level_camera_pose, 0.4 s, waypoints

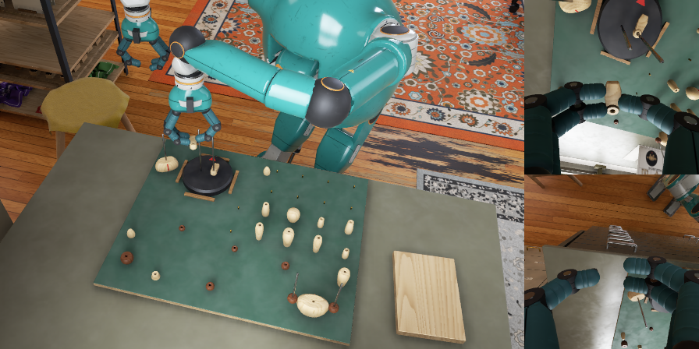R -262 797 1064, 0 100 0, 100 0 -5, 24, tips 0 -21 130, 12 20 130, -12 20 131. L -117 802 798, 1 98 -18, 100 1 10, 11, tips 0 15 129, 12 -14 130, -12 -12 130. Base. Camera 990, 4 75 66, 100 -5 0
R435699516500600500600500495024t500500500i500500500m500500500 L471700449501598482600501510011t500500500i500500500m500500500 B500500500

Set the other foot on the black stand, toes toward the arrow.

Rt500499500 L473697463495598480597500477000t500493497i500506497m500505498
